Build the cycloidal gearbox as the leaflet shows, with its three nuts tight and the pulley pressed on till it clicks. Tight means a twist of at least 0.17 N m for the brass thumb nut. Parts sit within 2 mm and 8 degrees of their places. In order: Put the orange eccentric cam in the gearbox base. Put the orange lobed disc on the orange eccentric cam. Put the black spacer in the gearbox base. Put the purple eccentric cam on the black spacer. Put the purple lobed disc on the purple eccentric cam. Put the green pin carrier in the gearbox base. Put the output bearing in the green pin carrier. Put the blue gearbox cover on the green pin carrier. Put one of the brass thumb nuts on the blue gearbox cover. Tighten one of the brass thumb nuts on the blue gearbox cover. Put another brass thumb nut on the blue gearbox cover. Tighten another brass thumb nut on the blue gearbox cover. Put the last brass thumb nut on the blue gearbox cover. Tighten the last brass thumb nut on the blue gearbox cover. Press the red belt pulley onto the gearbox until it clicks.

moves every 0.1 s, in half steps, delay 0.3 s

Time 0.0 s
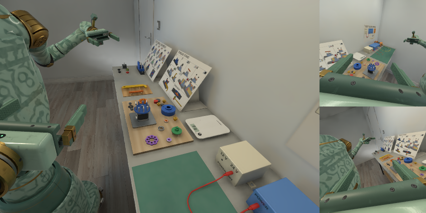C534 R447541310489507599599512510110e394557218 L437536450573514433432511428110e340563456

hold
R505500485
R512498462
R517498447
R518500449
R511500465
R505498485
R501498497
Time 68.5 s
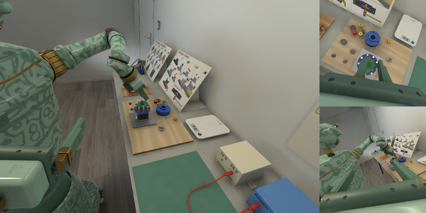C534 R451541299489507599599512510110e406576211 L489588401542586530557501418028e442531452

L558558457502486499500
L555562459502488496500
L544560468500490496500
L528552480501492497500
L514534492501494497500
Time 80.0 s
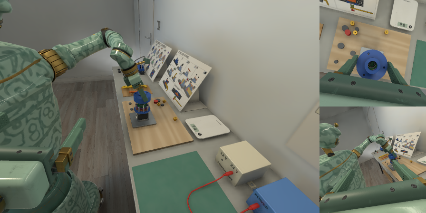C534 R451541299489507599599513510110e405575211 L484588404537592512530501405082e432533461

hold
L500502500
L500508500
L499520498e502500499
L499530498
L500530500499500498500
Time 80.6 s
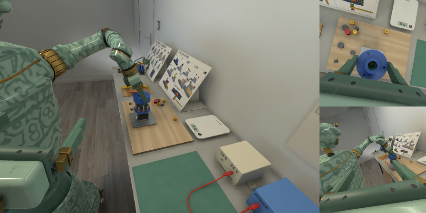C534 R451541299489507599599513510110e405575211 L485589404537592513530501405082e432533461

L500528500
L498516501
hold
hold
hold
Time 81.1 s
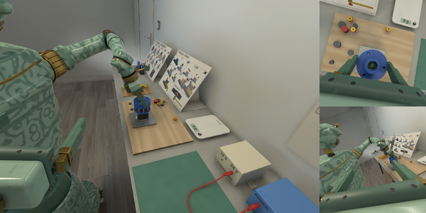C534 R451541299489507599599513510110e406576211 L485596404537592512530500405082e433535461

L500500500
L499504498502502499500
L499508498
L498508501500500500500
L498504501
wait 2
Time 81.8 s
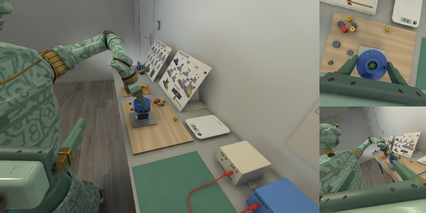C534 R451541299489507599599513510110e406576211 L485597404538592513530501404082e433536461

L498508501
L498516501
hold
L499502498
hold
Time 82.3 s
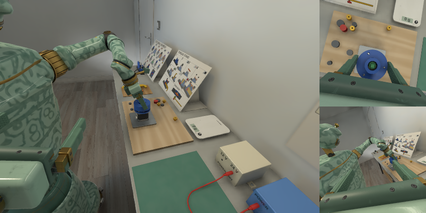C534 R451541299489507599599513510110e406576211 L484600404538592512530501405082e434537461

hold
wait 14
L500500500500500500510
hold
hold
hold
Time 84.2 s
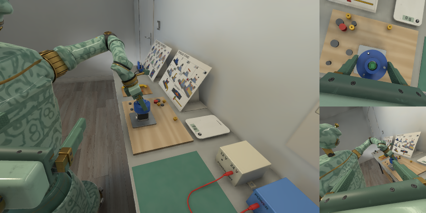C534 R451541299489507599599513510110e406576211 L484600404538592513530501405091e434537461

L498490501
L498468501
L504458510499490506500
L514470534495468515500
L528490556489450521500
L538508573488442522500
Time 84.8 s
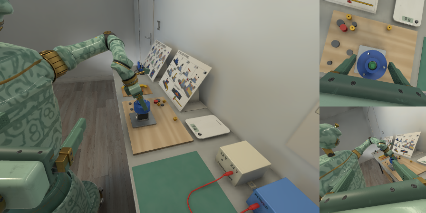C534 R451541299489507599599513510110e406576211 L485596404537592513531501405092e433535461

L542520580487440517500
L546526582488440515500
L545530580487440513500
L545538576483440511500e510518496
L540542565482446509500
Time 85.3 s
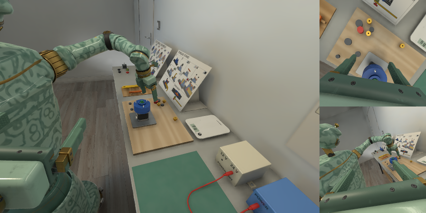C534 R451541299489507599599513510110e406576211 L493597421514598515571501430092e433538462

L528540546483456506500
L515532524486470504500
L506516510494486501500
L501504502
hold
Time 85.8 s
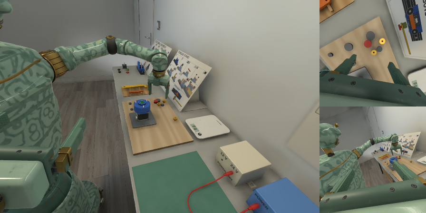C534 R451541299489507599599513510110e405576211 L503607438500600502596501470092e436543461

hold
L498520501500500500460
L498538501500500500460
L498546501500500500460
L500542500499500498477
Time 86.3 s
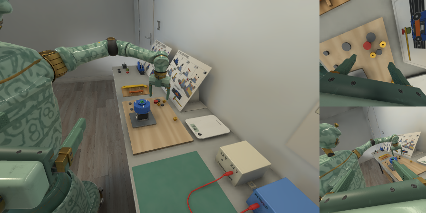C534 R451541299489507599599513510110e405576211 L503608438499600501596501474092e436544461

L500536500
L498526501
hold
L500502500
hold
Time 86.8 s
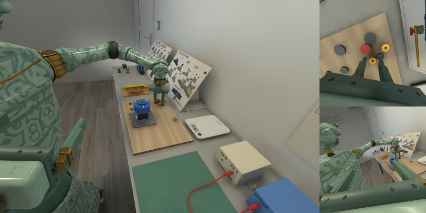C534 R451541299489507599599513510110e405576211 L503620438500600500597500474033e437549461

hold
L498498501500500500476
hold
hold
hold
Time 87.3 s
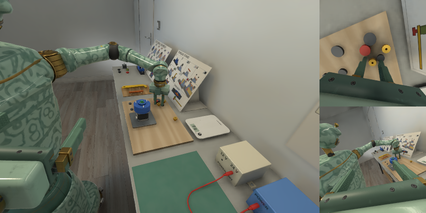C534 R451541299489507599599513510110e405576211 L503621438500600500596500474025e437549461

L499496498
L499476498
L497454495500498500500
L487438480500494500500
L478430462501490502500
L471428450501488502500
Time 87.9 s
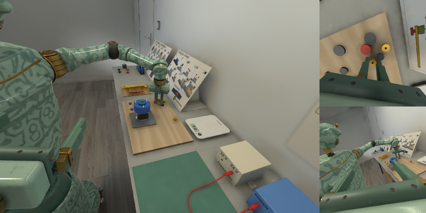C534 R451541299489507599599513510110e405576211 L503616438500600500597500474020e436547461

L467432443500488500500
L465436439500488500500
L463438436498488501500
L462444432498486501500e507468489
L461458433501486502500e509474488
